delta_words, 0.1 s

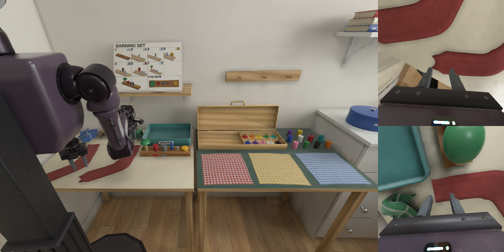R -383 619 956, 0 100 0, -15 0 -99, 42. L -574 600 688, 0 100 0, 89 0 46, 42. Base. Camera 1482, -1 48 88, 100 2 0

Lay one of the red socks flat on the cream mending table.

R right 19 down 1 near 6 cw 2 L right 10 up 1 away 1 cw 2 B501500518
